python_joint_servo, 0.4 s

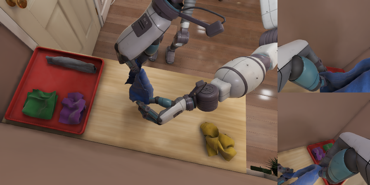R joints 150 37 -108 100 80 -103 113, 770 -200 357, -1 0 -100, 54 -84 0, 0, tips 22 51 153, 31 65 156, 6 58 153. L joints 94 26 -72 81 118 -23 27, 840 -168 170, -27 -93 -26, -96 28 1, 0, tips 20 -49 154, 30 -62 155, 4 -59 154. Torso joints 399. Base. Camera 980 -177 765, -29 -1 -96, -14 99 3
right.servo_j([2.615, 0.651, -1.885, 1.750, 1.394, -1.799, 1.971])
right.gripper.move(0.000)
right.move_thumb(0.022, 0.051, 0.153)
right.move_index(0.031, 0.065, 0.156)
right.move_middle(0.006, 0.058, 0.153)
left.servo_j([1.633, 0.458, -1.252, 1.405, 2.059, -0.398, 0.474])
left.gripper.move(0.000)
left.move_thumb(0.020, -0.049, 0.154)
left.move_index(0.030, -0.062, 0.155)
left.move_middle(0.004, -0.059, 0.154)
torso.move(0.399)
base.move(0.000, 0.000, 0.000)

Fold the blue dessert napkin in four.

right.servo_j([2.620, 0.711, -1.897, 1.789, 1.343, -1.697, 1.812])
right.move_thumb(0.026, 0.086, 0.136)
right.move_index(0.028, 0.038, 0.142)
right.move_middle(0.007, 0.050, 0.148)
left.servo_j([1.759, 0.528, -1.390, 1.466, 1.980, -0.378, 0.601])
left.move_thumb(0.026, -0.085, 0.137)
left.move_index(0.028, -0.037, 0.143)
left.move_middle(0.007, -0.050, 0.149)
